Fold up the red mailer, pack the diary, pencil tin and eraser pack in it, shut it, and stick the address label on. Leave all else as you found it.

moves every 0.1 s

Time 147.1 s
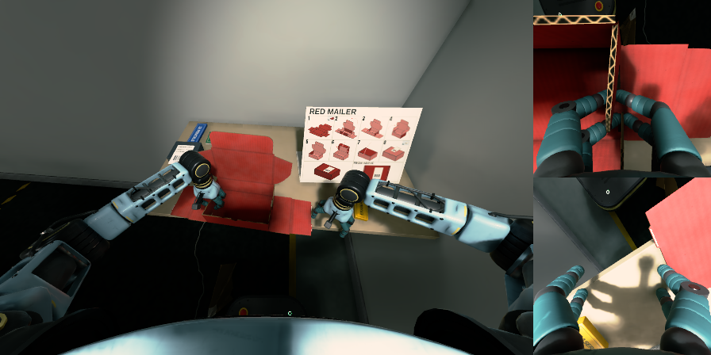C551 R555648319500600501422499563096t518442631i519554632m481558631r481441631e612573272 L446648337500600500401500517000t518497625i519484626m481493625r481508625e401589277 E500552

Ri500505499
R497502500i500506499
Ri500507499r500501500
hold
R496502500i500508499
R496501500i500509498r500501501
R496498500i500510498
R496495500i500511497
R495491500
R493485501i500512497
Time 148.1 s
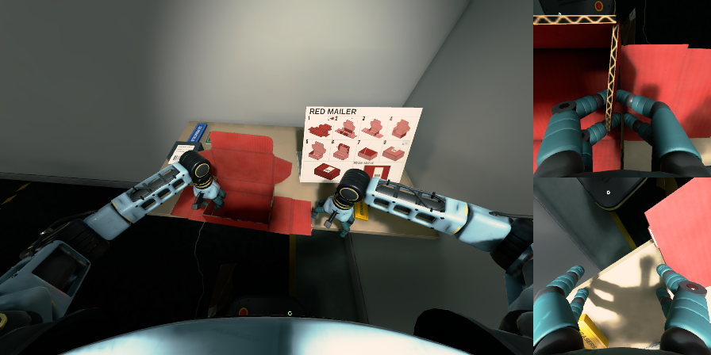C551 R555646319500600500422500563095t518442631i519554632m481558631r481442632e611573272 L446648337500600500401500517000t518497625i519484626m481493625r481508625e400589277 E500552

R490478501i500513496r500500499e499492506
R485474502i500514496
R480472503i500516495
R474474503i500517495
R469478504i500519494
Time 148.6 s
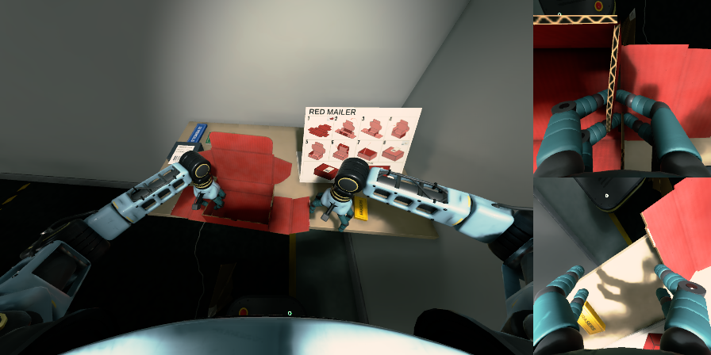C551 R550636320500600501422500563092t518442631i519550633m481558631r481442631e610571275 L446648337500600500401500517000t518497625i519484626m481493625r481508625e400589277 E500552

R471485503i500521493
R478493502i500523493
Ri500524493
Ri500520494
hold
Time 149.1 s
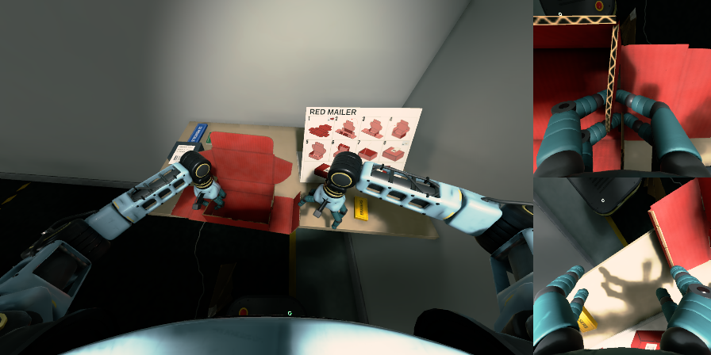C551 R544633320499600501421499562112t518442631i519572626m481558631r481442631e608571278 L447648338501600500401501517000t518497625i519484626m481493625r481508625e401589277 E500552

Ri500504499
Ri500490504
Ri500485506
Ri500486505
hold
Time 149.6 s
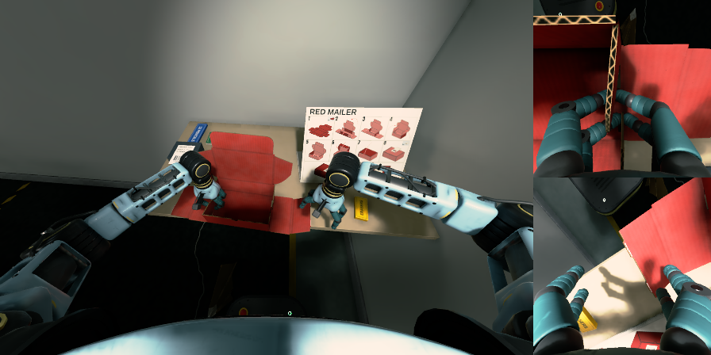C551 R544633320500600500421500562102t518442631i519561631m481558631r481442631e607572279 L447648337501600500401501517000t518497625i519484626m481493625r481508625e401589277 E500552

R507501500t500506500i500493501m500495500r500506500
R520503498i500495500
R531501496t500506500i500495500r500506500
R535497496t500506500i500495500m500496500r500506500
R529490496t500506500i500495500m500496500r500506500
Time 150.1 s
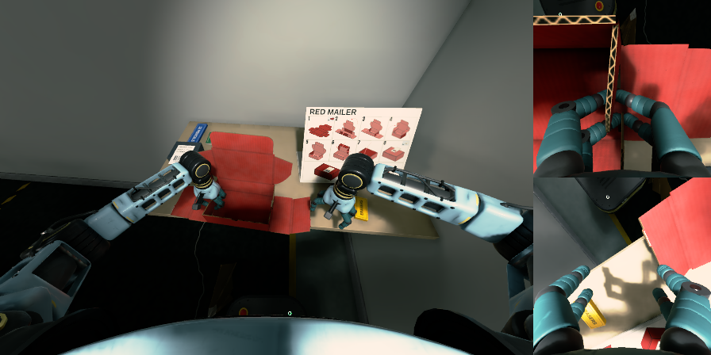C551 R553633319500600500421500562086t518451631i519553631m481552631r481450631e612569274 L447648337501600500401501517000t518497625i519484626m481493625r481508625e401589277 E500552

R518484498t500506500i500495500m500495500r500506500
R504485501500496501500t500506496i500495500m500495500r500506498
R492492505501489502500t500506493i500495500m500495500r500506495
R484501507501482504500t500505491i500495500m500495500r500507491
R480507508502478505500t500505492i500495499m500495497r500505491
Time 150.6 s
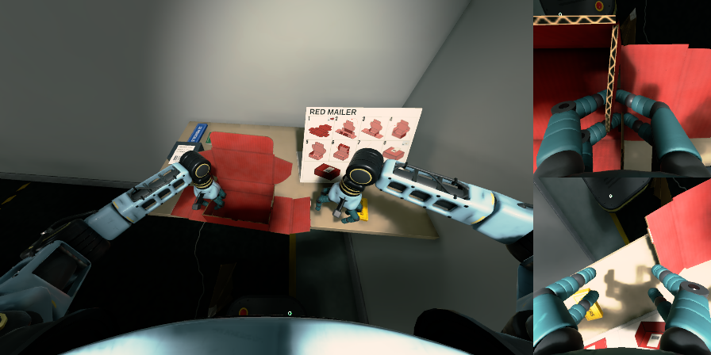C551 R553629320497600501415497552069t518461623i519546631m481545631r481460625e614567272 L447648337501600500401501517000t518497625i519484626m481493625r481508625e401589277 E500552

R478509508502477506500t500506493i500495496m500495495r500505492
R478509508502477506500t500507494i500495492m500495491r500506493
R478509509502477506500t500507494i500495491m500495491r500507494
R478509509503476506500t500506495i500495492m500495492r500507494
R479513508503480507500t500504496i500494493m500494493r500506495
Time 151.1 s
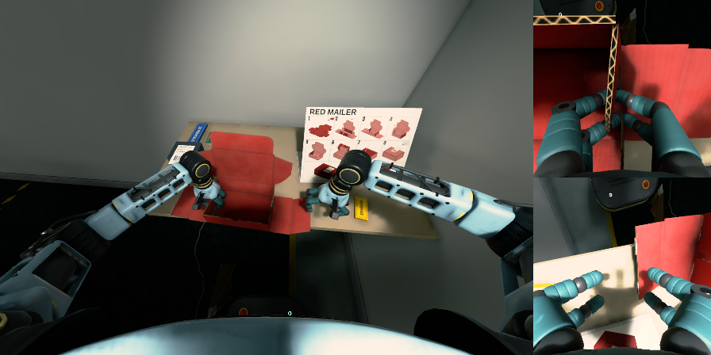C551 R544633323488599502403488522050t518471613i519538621m481536620r481470614e610570276 L447648337501600500401501517000t518497625i519484626m481493625r481508625e401589277 E500552

R482519506503487509500t500503497i500494494m500494494r500504496e496506502
R484524504503494511500t500502497i500494494m500493494r500503497
R486528503503498512500t500503498i500494494m500494495r500503497
R487530502502500512500t500503499i500495496m500496496r500503498
R487530502502500513500t500504499i500496496m500497497r500503498
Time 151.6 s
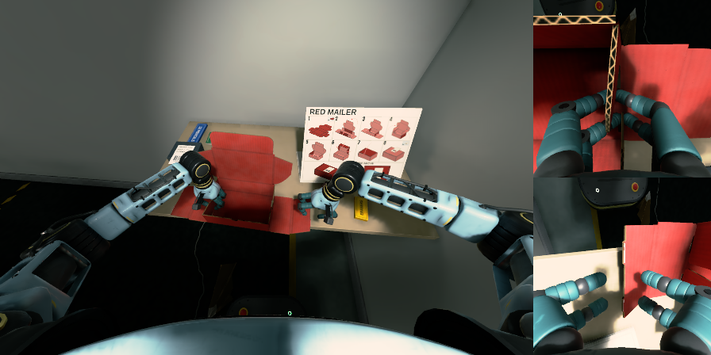C551 R538643324474597503404474513036t518476610i519529613m481528612r481475610e609574275 L447648337501600500401501517000t518497625i519484626m481493625r481508625e401589277 E500552

R487526502502500512500t500504499i500497497m500498497r500504499
R487518502502501509500t500505499i500497497m500498497r500504499
R487510502501501507500t500505500i500497498m500497498r500505500
R487505503501501505500t500505500i500497498m500496499r500505500
R488503503501500505500t500505500i500496499m500495500r500505500
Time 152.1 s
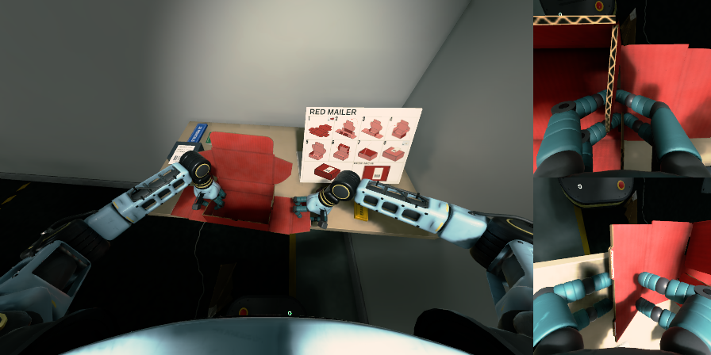C551 R532648325463593505408463513024t518483609i519524609m481523609r481481609e608577274 L447648337501600500401501517000t518497625i519484626m481493625r481508625e401589277 E500552

R488503503501500504500t500505500i500495500m500495500r500505500
R490502502500500504500t500505500i500495500m500495500r500505500
R492499501500500503500t500505500i500495500m500495500r500505500
R495496501t500505500i500495500m500495500r500505500
R497494501500500502500t500505500i500495500m500495500r500505500
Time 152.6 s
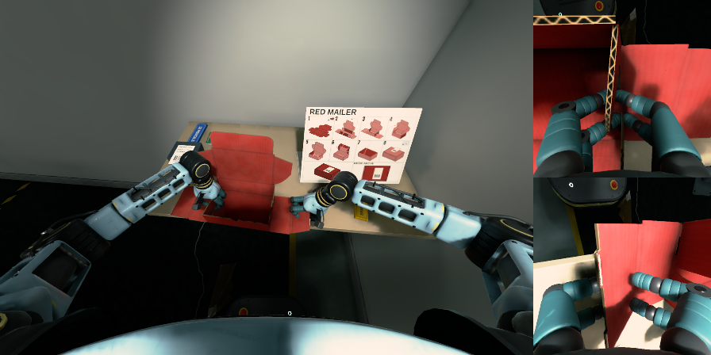C551 R529648325459591505410459513010t518491609i519517609m481516609r481488609e607579275 L447648337501600500401501517000t518497625i519484626m481493625r481508625e401589277 E500552

R498494501t500499500i500495500m500495500r500505500
R498494501500500502500i500495500m500495500r500505500
R498494501i500495500m500495500r500505500
R498494501501500502500i500495500m500495500r500499500
R498495501i500495500m500497500r500499500
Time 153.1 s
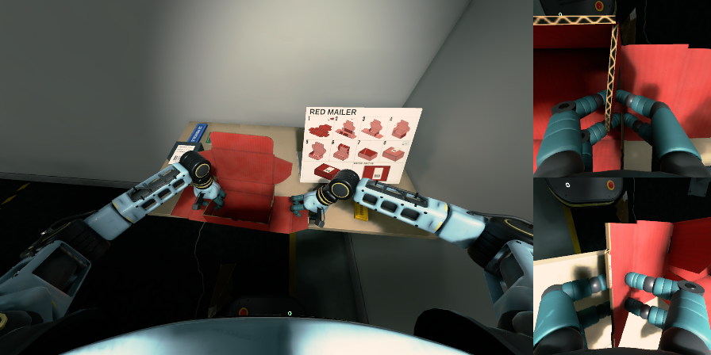C551 R528646326457590506411457513004t518489609i519510609m481510610r481492610e607578274 L447648337501600500401501517000t518497625i519484626m481493625r481508625e401589277 E500552

Rt500501500i500499499m500499499r500502499
Rt500504497i500495495m500494495r500509494
Rt500508494i500490491m500489491r500514489
Rt500509493i500487488m500486488r500516486
Rt500507495i500488490m500487489
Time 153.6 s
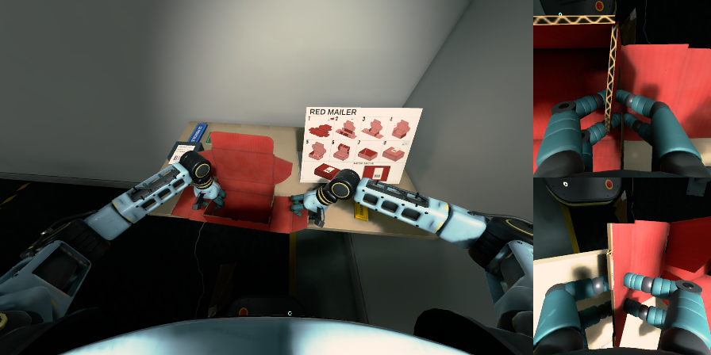C551 R528645326456590506411456513000t518494607i519508607m481508608r481494609e608578274 L447648337501600500401501517000t518497625i519484626m481493625r481508625e401589277 E500552

hold
Rt500505496
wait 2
R498492500499500495500
R495483501498500489500
R489474502497500483500
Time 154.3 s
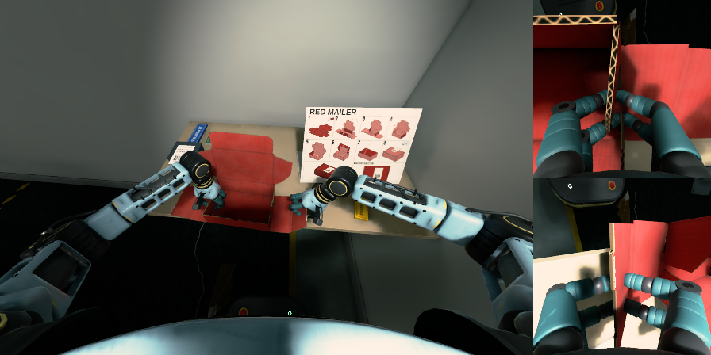C551 R527642326462592505409461513000t519494607i519508607m481507608r481494609e607578276 L447648337501600500401501517000t518497625i519484625m481493625r481508625e401589277 E500552

R484470503497500479500
R478470504496500476500
R474472505496500475500
R469474505497499475500
R465477505497499475500e437487543
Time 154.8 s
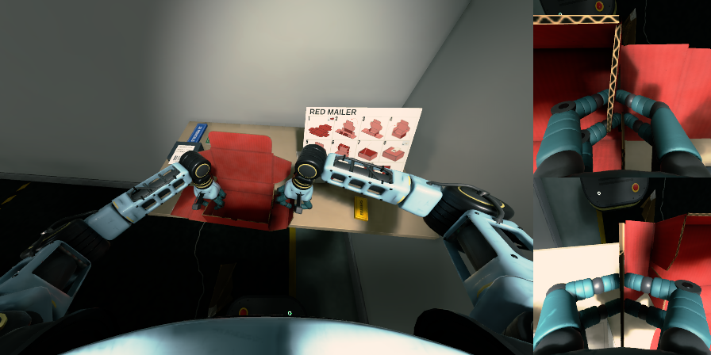C551 R520633327489599501402489515000t519494606i519507607m481507608r481494608e592575290 L447648337501600500401501517000t518497625i519484625m481493625r481508625e401589277 E500552

R461481506497499477500e432486538
R459486506497500479500
R457491506497500481500
R459495505498499484500
R469498503
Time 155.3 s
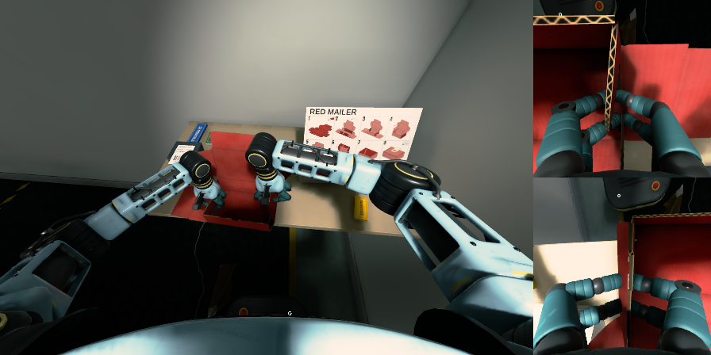C551 R504627329520598497403520515000t518494605i519508608m481507608r481495608e566570302 L447648337501600500401501517000t518497625i519484625m481493625r481508625e401589277 E500552

Rt500504498m500487488r500513489
R492501500500499498500
hold
hold
hold
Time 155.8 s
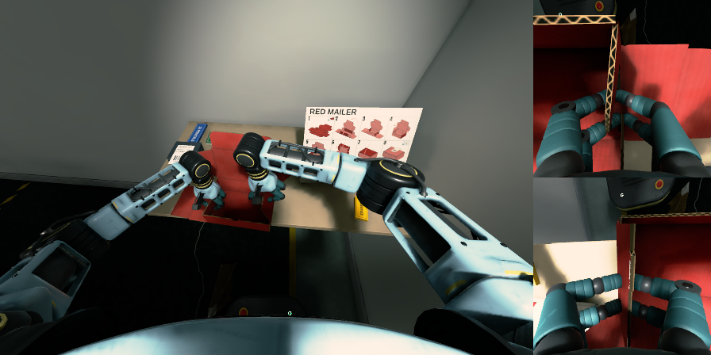C551 R501627329523597497404523514000t518494606i519508608m481507608r481494608e559570303 L447648337501600500401501517000t518497625i519484625m481493625r481508625e401589276 E500552

hold
R500500500500500500500t500503499i500488489m500487487
hold
hold
hold
R500500500500500500500
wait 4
Rt500502500i500494495m500493494r500507496
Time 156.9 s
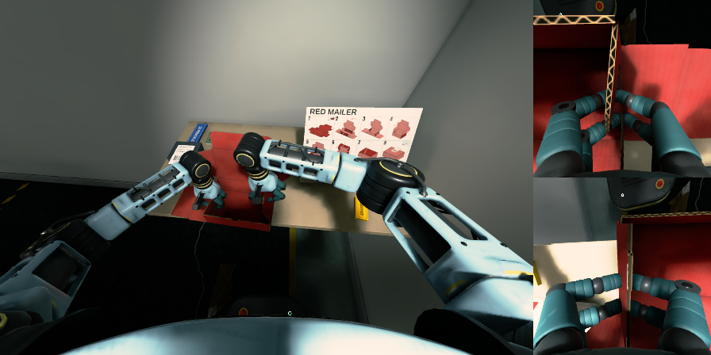C551 R502627329524597497404524515000t518494606i519507608m481507608r481494608e559570303 L447648337501600500401501517000t518497625i519484625m481493625r481508625e401589276 E500552

Rt500501500i500501500m500501500r500501500
Rt500498500i500502500m500502500r500498500
Rt500496499i500503499m500503499r500496499
Rt500488500i500509499m500509499r500487499
Rt500482503i500517501m500517500r500479500
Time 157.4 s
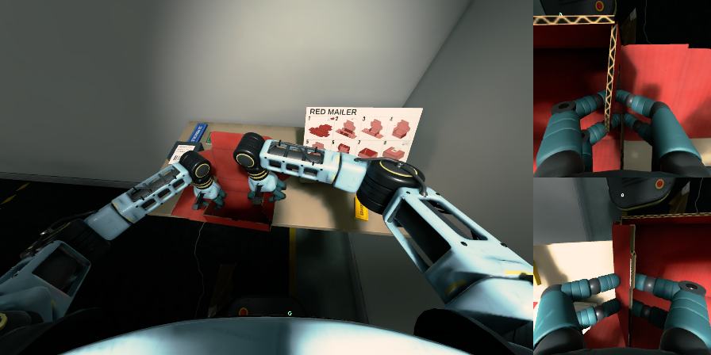C551 R501627329524597497404524515007t518489606i519512608m481512608r481489608e559570303 L447648337501600500401501517000t518497625i519484626m481493625r481508625e401589277 E500552

Rt500486503i500513501m500513501r500479500
Rt500492502i500508501r500489500
Rt500497502r500498501
Rt500499501r500499501
R506496500500499507500
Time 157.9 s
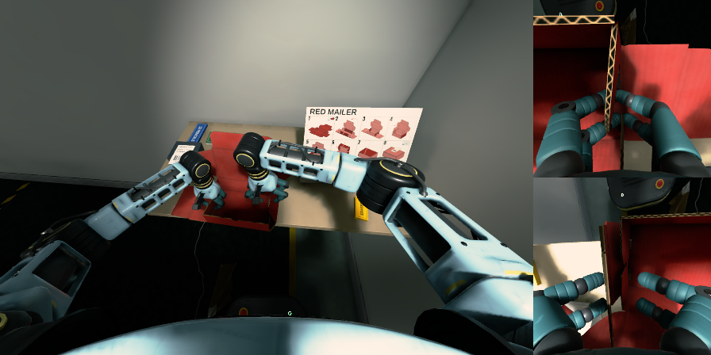C551 R501627330524597497404524515035t518474610i519525609m481525609r481475609e559570303 L447648337501600500401501517000t518497625i519484626m481493625r481508625e401589277 E500552

R517487498502499517500
R533481496503499527500
R549480494504499532500
R562487492504499532500
R571497490504500530500
